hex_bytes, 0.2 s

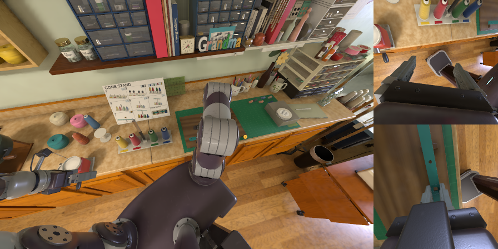R 173 766 430, 25 97 5, 22 0 -98, 21. L -434 548 120, 25 90 36, 97 -22 -12, 94. Base. Head -38 56. Camera 827, 0 83 56, 100 0 0

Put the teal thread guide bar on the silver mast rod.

80580D7EC800800800FF9800800800800800800000800800800800800
